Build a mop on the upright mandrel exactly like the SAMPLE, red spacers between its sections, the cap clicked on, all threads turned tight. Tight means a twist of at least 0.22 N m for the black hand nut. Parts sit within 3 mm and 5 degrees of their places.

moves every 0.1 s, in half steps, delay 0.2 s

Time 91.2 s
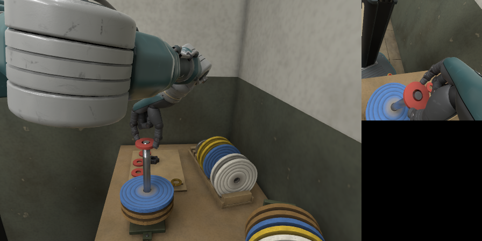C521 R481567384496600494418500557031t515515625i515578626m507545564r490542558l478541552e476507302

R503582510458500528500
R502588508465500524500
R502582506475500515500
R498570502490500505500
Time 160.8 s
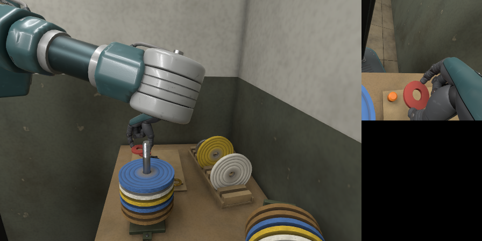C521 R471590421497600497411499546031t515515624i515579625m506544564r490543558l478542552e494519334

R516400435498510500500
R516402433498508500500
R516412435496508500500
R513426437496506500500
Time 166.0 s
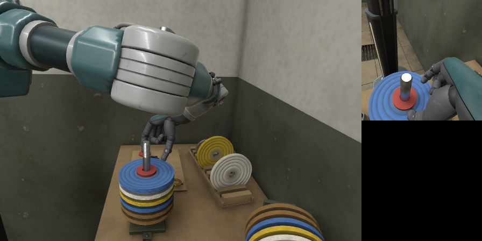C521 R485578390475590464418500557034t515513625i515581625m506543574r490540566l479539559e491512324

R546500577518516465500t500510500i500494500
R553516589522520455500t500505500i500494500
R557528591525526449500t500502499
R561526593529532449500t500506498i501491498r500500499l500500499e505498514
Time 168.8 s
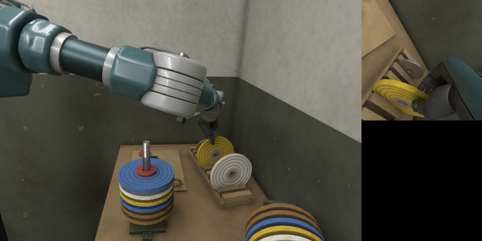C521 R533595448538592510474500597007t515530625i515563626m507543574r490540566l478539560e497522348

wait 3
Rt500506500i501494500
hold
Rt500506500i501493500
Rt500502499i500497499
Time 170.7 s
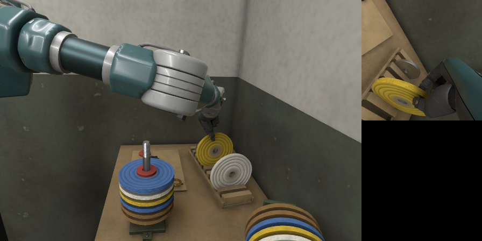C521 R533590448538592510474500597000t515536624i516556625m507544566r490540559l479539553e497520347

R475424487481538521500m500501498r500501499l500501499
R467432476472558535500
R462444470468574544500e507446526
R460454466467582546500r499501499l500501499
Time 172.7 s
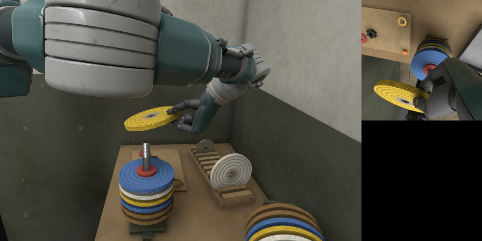C521 R497552386414515549514599494000t514535624i516556625m507545563r490542556l478541551e478503303

R485512473506510508500
R495506490
hold
hold
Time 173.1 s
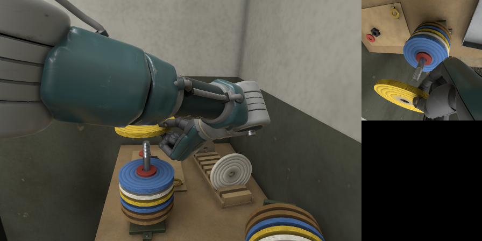C521 R493554374425499566500600501000t515536624i516556625m507545563r490543556l478541551e465505291

hold
R498514500502500502500
R500530500504500504500
R502542498506500506500
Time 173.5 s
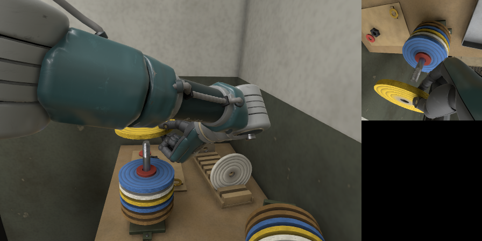C521 R493555373426498567499600501000t515536624i516556625m507545563r490543556l478541551e465505291

R502542498
R500536500502500502500
R496528502
R494520502
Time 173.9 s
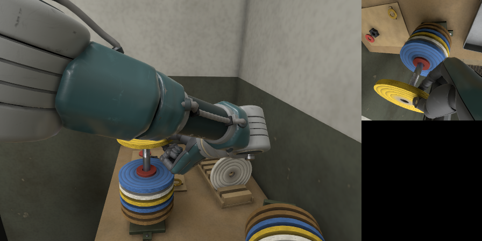C521 R494562373426494567496600504000t515536624i516556625m507545563r490543556l478541551e468506294

R494518502
R492512504
R492512504
R494514502
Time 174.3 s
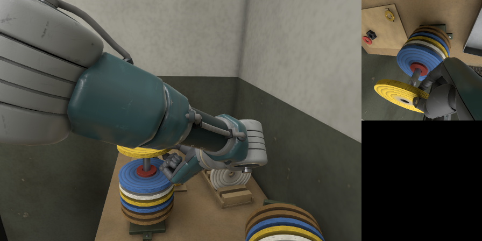C521 R493567373426494567495600504000t515536624i516556625m507545563r490543556l478541551e469507295

R498518500
hold
hold
R498498500
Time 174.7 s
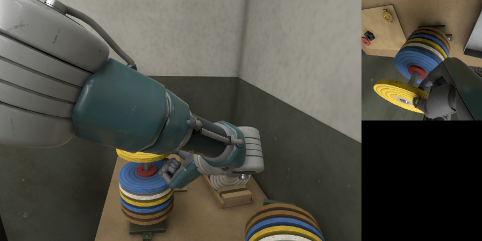C521 R493571373426494567495600504000t515535624i516556625m507545563r490543556l478541551e470508296

hold
hold
R498510502498500498500
R498522502494500494500
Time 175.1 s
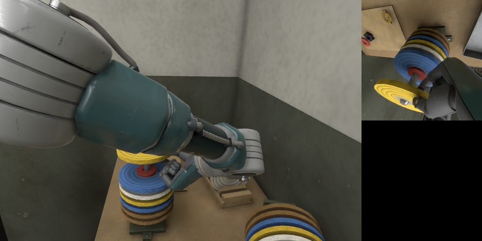C521 R493571373426494567495600504000t515535624i516556625m507545563r490543556l478541551e470508296

R496536502491500489500
R496540502491500487500
R496538502491500489500
R496532502492500492500
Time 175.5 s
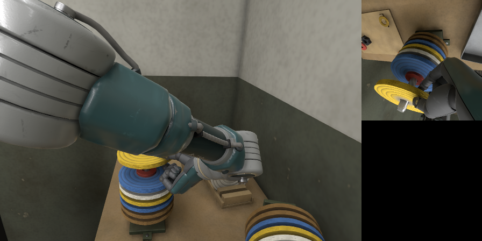C521 R493575373426499567499600501000t515535625i516556625m507545563r490543556l478541551e471508296

R496524502
R496516502
hold
hold
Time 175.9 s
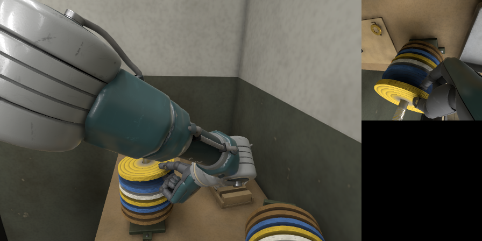C521 R493583373426507567505600496000t515535624i516556625m507545563r490543556l478541551e472509297

hold
hold
Rt503521492i503482493
R498496500t501507498i501494498
Rt500499500i500501500
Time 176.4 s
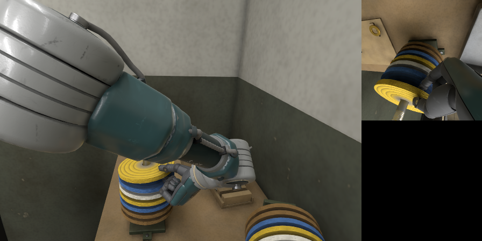C521 R493584373426507567505600496000t515535624i516556625m507545563r490543556l478541551e472510297

R502494498t500499500i500501500
R508494492t500498500i500501500
R515492485t500498500i500501500
R523488475t500495500i499504499m500500502r500499501l500499501
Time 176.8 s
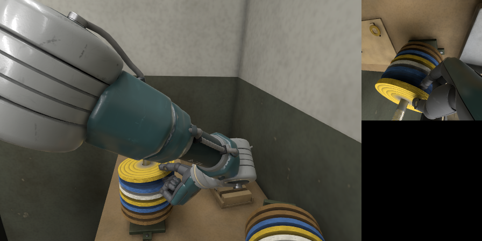C521 R494583373426507567505600496003t515534625i516559626m507545563r490543556l478541551e472509297

R531484474498500498500t500491500i499511499m500498504r500499502l501498503
R542480492493494490500t500486499i499517498m500499507r500498506l501499505e517492515
R547480523489484479500t500484500i500518500m500500504r500499504l501499504e534488532
R540492570486466467500t500485500i500514500m499500506r500498504e551494555
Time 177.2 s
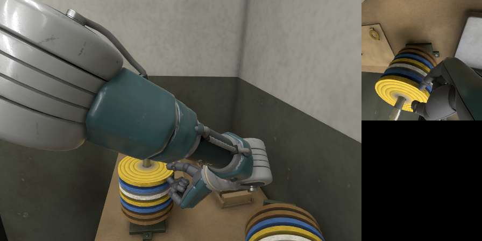C521 R498581368426507567505600495010t515529625i515565625m507544565r490542557l478540552e472509297

R526508608484452457500i500507501r500498503l500500503e564498576
R507520631491440453500m500500504r500499503e571500594
R493526632498432456500l500500503e566500604
R477532629506426460500r500501501e560506611
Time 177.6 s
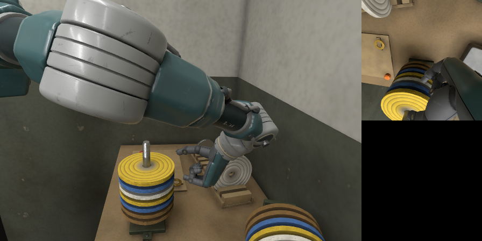C521 R507581382416532544531594490038t514510625i515584625m506543573r490539563l478539557e481508307

R467534626510422464500r500501501
R459538624514420469500r500501501
R453536622515418473500
R447538619519418475500r500500501e522522617
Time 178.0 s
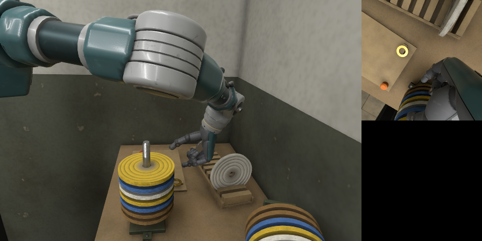C521 R504588404415552506552584513040t515509625i515584626m506543574r490540565l478539559e494508330

R442538617521418477500e514520619
R440536615525418479500
R438534613527420479500
R436532611531424482500
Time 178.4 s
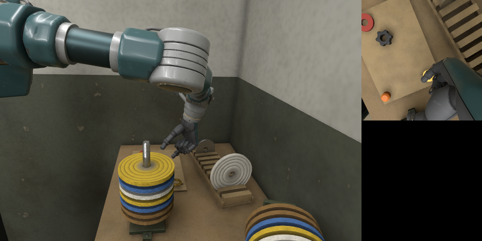C521 R493597429437569465544569557040t515509625i515584626m506543574r490540566l478539559e499513354

R432530608535426482500e483532583
R432528606541432482500e482528569
R432526604547438483500e481532555
R434528601553446485500e480544539
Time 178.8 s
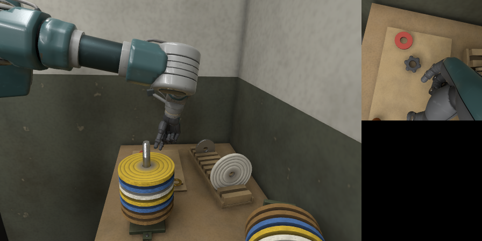C521 R482604451469584456512549586040t515509625i515584626m506543574r490540566l478539559e497519373

R437530597557454487500e479550527
R446540581553466489500
R456548564544478492500
R474546539528490496500
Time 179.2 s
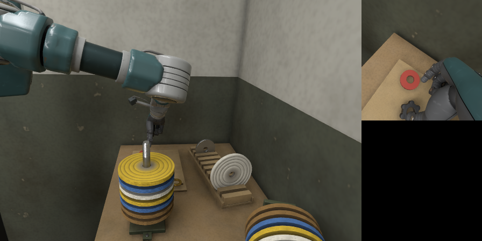C521 R470611473491598482481516597039t515509625i515584626m506543574r490540566l478539559e493526383

R489536517514498499500
R498520504
hold
hold
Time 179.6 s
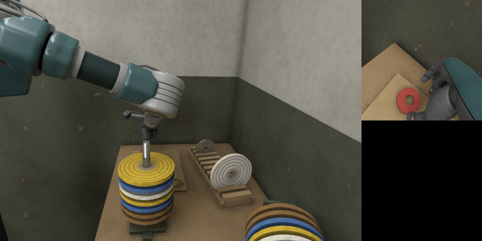C521 R466619481495600498474501597039t515509625i515584626m506543574r490540566l478539559e489536385

R498500498500500500500
hold
hold
hold
R496512496
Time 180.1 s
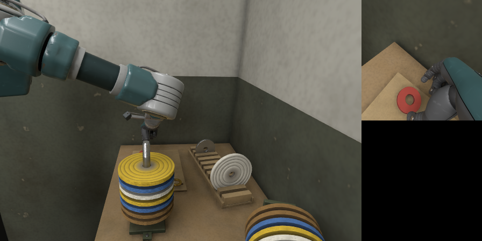C521 R466620480495600498474500597039t515509625i515584626m506543574r490540566l478539559e489537385

R496524494
R496530494
R496524498
R496520500
R496516500
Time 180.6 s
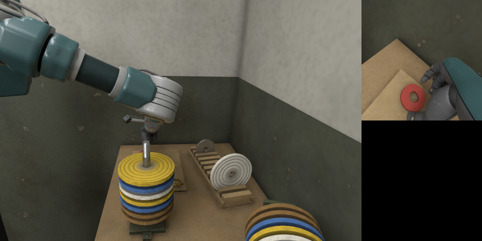C521 R466623479495600498474500597039t515509625i515584626m506543574r490540566l478539559e488539384

R498512502
hold
R498504500
Rt501504500i501497500
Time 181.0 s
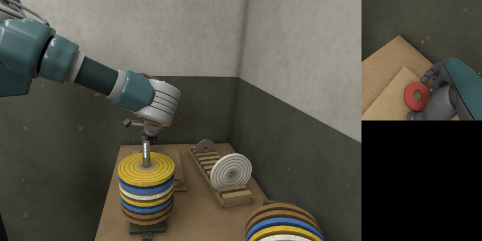C521 R465627479495600498474500597040t515509625i515584626m506543574r490540566l478539559e486541385

Rt501510499i501491499m500500497r500500497l501500498
Rt501516499i501485499
Rt501513499i501489499m500500497r500500497l501500497
R496502500t501507500i501492500m500500497r500500497
R498500498t500502500i500495500m500500497r500500497l501500498
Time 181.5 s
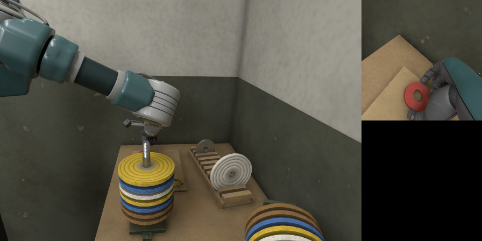C521 R465627480495600498474500597033t515514624i515581626m506543571r490540564l479539558e486541385

Rm500500497r500500497l500500498
Rm500500497r500500497l500500498
Rm500500497r500501498l500501498
Rt500506499i501491499r500501498
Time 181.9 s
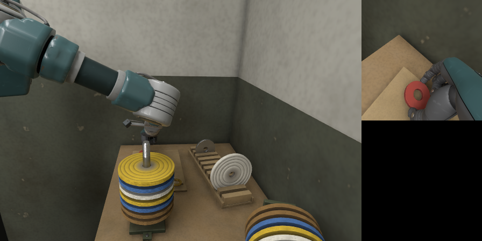C521 R466627480495600498474500597032t515515624i515581626m507544568r490540560l479539555e486541385

Rm500501498l500501499
R496498500r499501499l500501499
hold
hold
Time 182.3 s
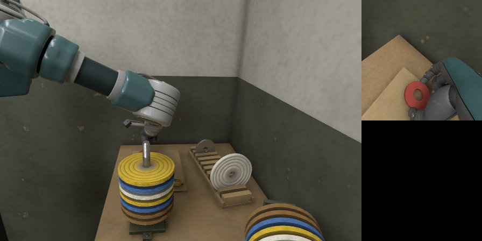C521 R466627480495600498474500597031t515516624i515580625m507544565r490541558l479541553e486541385

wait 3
R498500500
Re502496504
hold
hold
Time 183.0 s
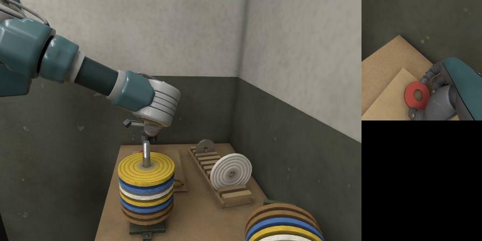C521 R465627479495600498474500597031t515516624i515579625m507545564r490541558l478541552e486541385

hold
R498492500t501507500r500501499
R496486500
R498474500
R496464500
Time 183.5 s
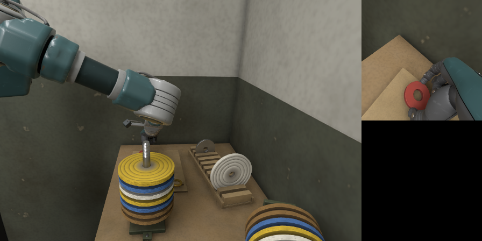C521 R465627479495600498474500597031t515515624i515579625m507545564r490541558l478541552e487540385

R498452492500496500500
R499444480500490500500
R505430450502478502500
R510418420502466502500
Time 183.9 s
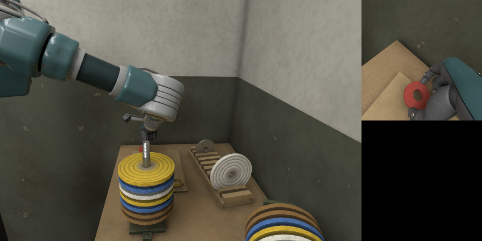C521 R465621479495600498474500596031t515516624i515579625m507545564r490542557l478541552e489537383

R514418397500458502500e531456408
R514422389500454502500e523458405
R514428385500454504500
R514428385498458504500
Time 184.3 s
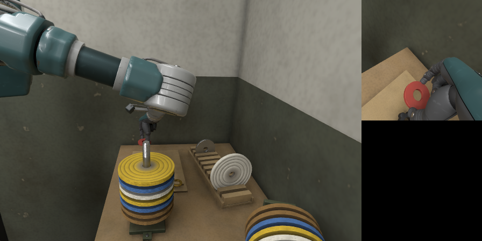C521 R468605465495600498454499589031t515516624i515579625m507545564r490542557l478541552e495529369

R514424387496466502500
R514420391496474500500e497454408
R512414394498482500500e491446407
R512410396498488500500
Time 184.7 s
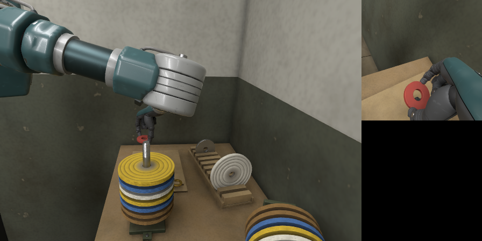C521 R471590442494600497432499573031t515516624i515579625m507545564r490542557l478541552e497522349

R514410399498490498500
R514412397498490498500
R514414397498488500500
R516416395498488500500
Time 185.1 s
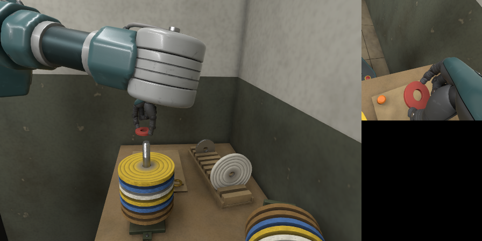C521 R474573421496600496425500566031t515516624i515579625m507545564r490542557l478541552e494511329

R515426401500488500500
R513440409500490500500
R508464430
R504482454498496500500
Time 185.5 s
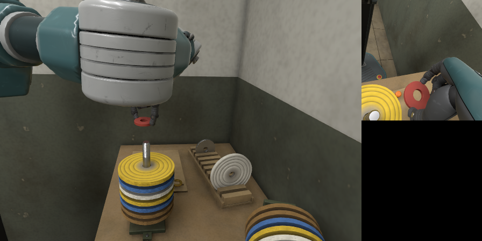C521 R478556400497600496420500560031t515516624i515579625m507545564r490542557l478541552e484505311

R501496478
hold
hold
hold
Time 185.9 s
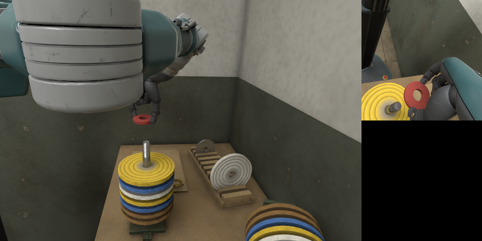C521 R479551389497600496418500557031t515516624i515579625m507545564r490542557l478541552e478504304

R498498500
R500506492
R505518478
R508534470
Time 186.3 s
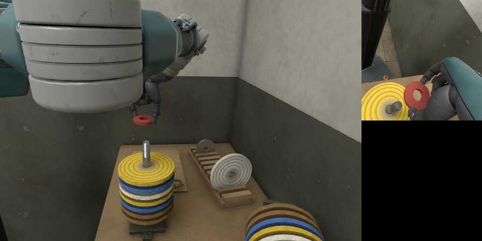C521 R479551389497600496418500557031t515516624i515579625m507545564r490542557l478541552e478504304

R508544472
R503542484
R498532498
R496524506
